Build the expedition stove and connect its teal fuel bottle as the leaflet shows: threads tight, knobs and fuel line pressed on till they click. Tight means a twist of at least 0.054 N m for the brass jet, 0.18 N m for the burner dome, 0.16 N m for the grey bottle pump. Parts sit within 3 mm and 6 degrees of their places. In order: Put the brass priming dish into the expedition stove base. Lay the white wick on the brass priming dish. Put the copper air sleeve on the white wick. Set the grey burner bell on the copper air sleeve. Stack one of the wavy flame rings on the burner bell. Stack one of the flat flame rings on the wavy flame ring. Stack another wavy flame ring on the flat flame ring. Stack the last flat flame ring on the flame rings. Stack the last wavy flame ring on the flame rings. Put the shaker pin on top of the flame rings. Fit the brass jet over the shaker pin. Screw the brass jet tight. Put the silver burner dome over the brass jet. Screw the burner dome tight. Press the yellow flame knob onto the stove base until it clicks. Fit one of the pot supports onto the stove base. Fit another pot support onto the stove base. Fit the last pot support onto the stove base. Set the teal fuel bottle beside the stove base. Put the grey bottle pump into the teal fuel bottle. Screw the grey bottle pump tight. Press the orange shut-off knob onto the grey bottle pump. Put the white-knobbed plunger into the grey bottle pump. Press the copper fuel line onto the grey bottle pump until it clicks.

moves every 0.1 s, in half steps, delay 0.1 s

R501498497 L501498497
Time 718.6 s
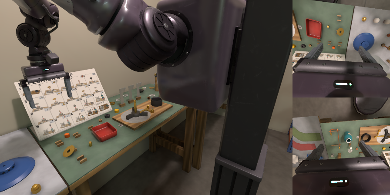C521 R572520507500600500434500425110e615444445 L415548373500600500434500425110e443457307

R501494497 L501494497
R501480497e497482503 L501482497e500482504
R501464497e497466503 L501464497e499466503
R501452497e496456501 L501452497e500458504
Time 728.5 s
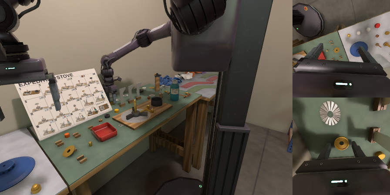C521 R433604501500600500574500433063e498497506 L427540333500600500408500460110e490436304

R503508501
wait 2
R504498499500500500460
R504498499500500500460
R504498499500500500460
R503498501
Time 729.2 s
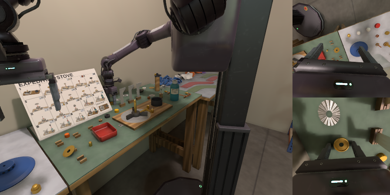C521 R433606501500600500574500433063e498499504 L427540333500600500408500460110e490436304

R503498501500500500460
R504498500500500500460
R504498499500500500490
R502498499500500500490
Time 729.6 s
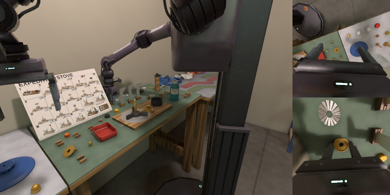C521 R433606501500600500574500433047e498499504 L427540333500600500408500460110e490436304

R502500499500500500490
hold
hold
R504498500
hold
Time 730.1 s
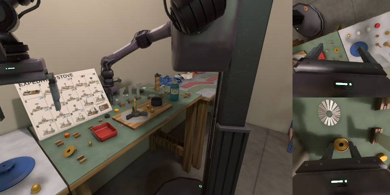C521 R433606501500600500574500433047e498499504 L427540333500600500408500460110e490436304

hold
R503486501 L496502506512502508500
R506468498 L489506511525504516500
R516436485 L486506509529506521500
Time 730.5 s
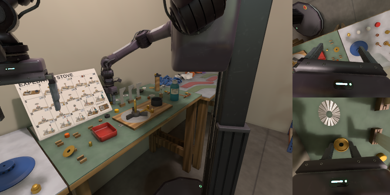C521 R433605501500600500574500433047e498498505 L426540334498600504408499461110e491437302

R525410476 L486504509529506521500
R531400473e525446533 L487504511529506521500
R532400471e525448527 L483504513529506521500
R533402468e519440521 L483504513529504521500e512530481
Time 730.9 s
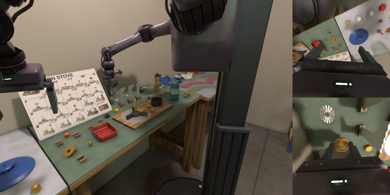C521 R438588497500600501574501433047e504489513 L422542336483595526407493464110e500447288

R538410464e516430513 L483504511527504522500e528564462
R555440447e517438511 L485504512528506524500
R572472430e516464509 L486506509527506522500
R578492423 L483502511526506522500
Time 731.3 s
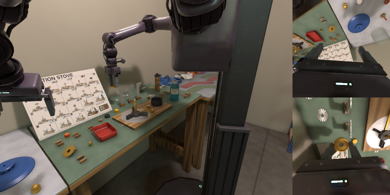C521 R446570487500600500574500433047e509475518 L418543339470583548407486466110e507462279

R578506423 L482504515526508522500
R575510422 L480508516519512523500e505564490
R572510424 L479512512510514520500e498610494
R567510428 L486512503495512508500e492636507
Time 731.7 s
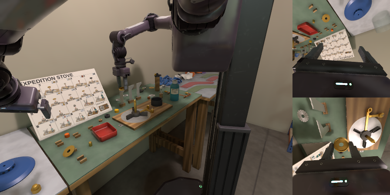C521 R463570470500600501574500433047e511475519 L413545342461567564408476469110e510475275

R560510432 L500510500481512496500e472612521
R557510436 L510504503473512491500e455570528
R553512437 L513500501468512489500
R540516453 L514498497467512487500
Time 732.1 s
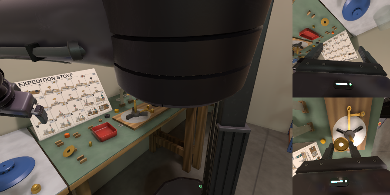C521 R476572454500600501574500433047e506477515 L410548342467573560406473481110e505497279

R520522480 L514496492467510487500e441510531
R506518498 L517494494470510488500e449488524
R503508501 L517492494474508488500e462464512
L515492494479506491500e467450508
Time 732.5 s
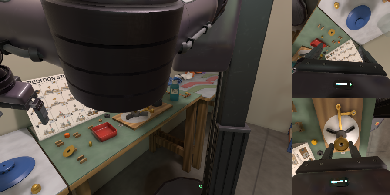C521 R481576448501600500574500433047e502480512 L413547341479588543402479495110e494498284

R503498501 L516492492482506492500e473450508
L517492489480506493500e478448509
L518492491480508493500
L519490493482508492500
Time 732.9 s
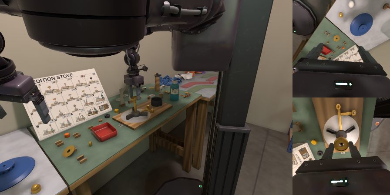C521 R481577448500600500574500433047e502480512 L416546339487595530401486503110e490487285

L522488491479508491500e479440517
L525484488476510492500e482418520
L530478484474512493500e485418523
L538474481474514493500e490420525
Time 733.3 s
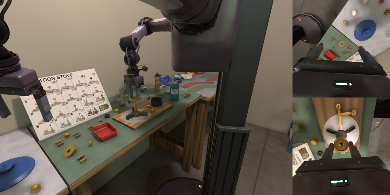C521 R481577448501600500574500433047e502480512 L420544337495599515401493512110e486473288

L533478481478512493500e494434524
L519488488488506496500e494464517
hold
hold
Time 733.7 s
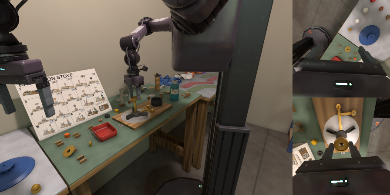C521 R482577448500600500574500433047e502480512 L426540333500600500402500520110e486460291

hold
hold
hold
L503496503
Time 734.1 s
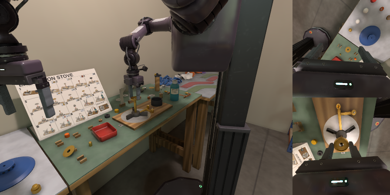C521 R481577448500600500574500433047e502480512 L426540333500600500402500520110e486460291

hold
hold
hold
R501502502
R500508500
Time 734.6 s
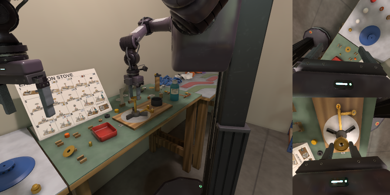C521 R481577448500600500574500433047e502480512 L426540333500600500402500520110e485460291

R502526499
R504546500
R503560501e491526493
R503564501
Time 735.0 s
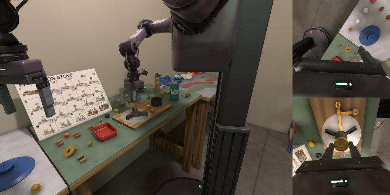C521 R481584447501600500574500433047e501484511 L426540333500600500402500520110e485460291

R503560501
R503550501
R503528501
R503508501
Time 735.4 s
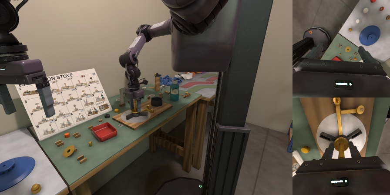C521 R481597447501600500574500433047e500490509 L426540333500600500402500520110e485460291

hold
hold
R503498501500500500512
hold
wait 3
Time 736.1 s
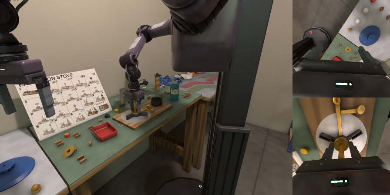C521 R481597447500600500574500433051e500491509 L426540333500600500402500520110e485460291

hold
R501478502
R501444502
R503416501e507454512
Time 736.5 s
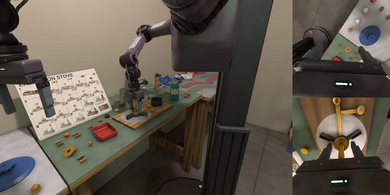C521 R481595447500600500574500433059e500490509 L426540333500600500402500520110e485460291

R504404500e509446514 Le497496503
R503420525e527454526 Le497498503
R500452568500500500500e557470549
R499476599e582480563
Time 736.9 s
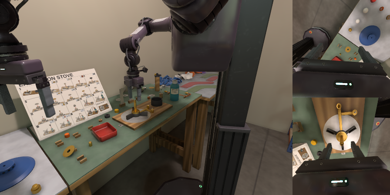C521 R481577449500600500574500433059e504480513 L426540333500600500402500520110e486460291

R501486611
R501488611500500500489
R500488607
R499488605
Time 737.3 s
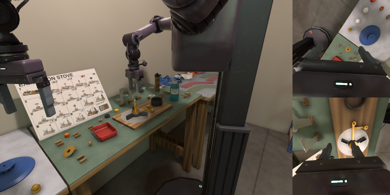C521 R481573472500600499574500433059e524477526 L426540334500600500402500520110e485460292

R500488607
R498488608e559498514
R498490608e548496509
R499492610
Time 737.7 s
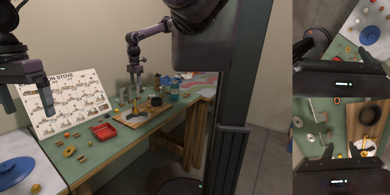C521 R480570496500600499574500433048e541477531 L426540334500600500402500520110e485460291

R500496607
R499500605
R500502607
R500512603
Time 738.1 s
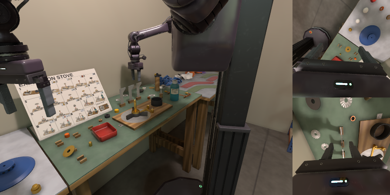C521 R479569521500600499574500433048e549478533 L426540334500600500402500520110e485460292

R500532596
R498552591
R498562586e460504496
R499564582
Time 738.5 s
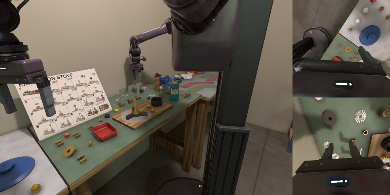C521 R479576543500600499574499433048e547480532 L426540334500600500402500520110e485460292

R497562582
R500560573
R499550558
R499530537
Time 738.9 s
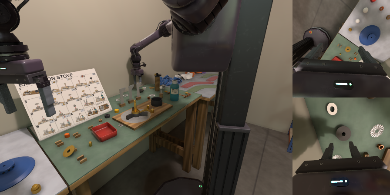C521 R479591561500600499574499433048e536484531 L426540334500600500402500520110e485460291

R501510515
hold
hold
hold
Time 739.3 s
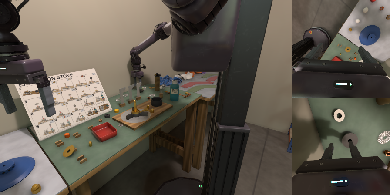C521 R479595567500600499574500433048e532486529 L426540334500600500402500520110e486460291

hold
R501500497
R500500496
hold
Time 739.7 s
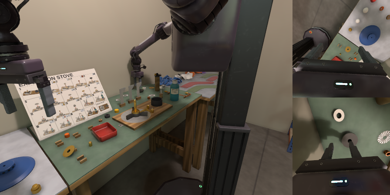C521 R478595567500600500574500433048e532486529 L426540334500600500402500520110e485460291

R502496495
hold
hold
B499499500
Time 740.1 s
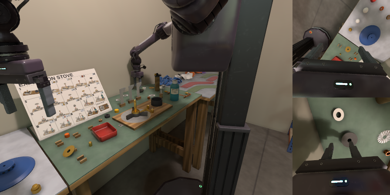C521 R478595566500600500574500433048e532486529 L426540334500600500402500520110e485460291

B495492500
B488479501
B482467501
B479463500
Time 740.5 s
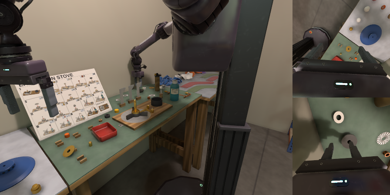C521 R480595568500600500574500433048e535486533 L428541336501600501402501520110e489460295

R510504509 B482468500
B488479500
hold
hold
